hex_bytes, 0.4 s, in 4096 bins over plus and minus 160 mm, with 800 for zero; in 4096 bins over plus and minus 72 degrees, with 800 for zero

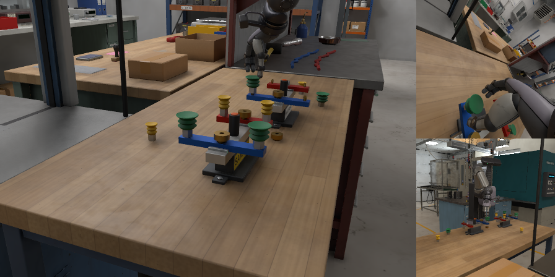R 119 184 927, 0 100 0, -24 0 97, 52, tips 13 6 104, 20 71 105, 6 71 105, -8 34 54. Base. Camera 1204, 1 37 93, 100 -2 0

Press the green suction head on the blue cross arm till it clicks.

8146FB84E8008008005C17FF810800800800800800800800800800800800800800
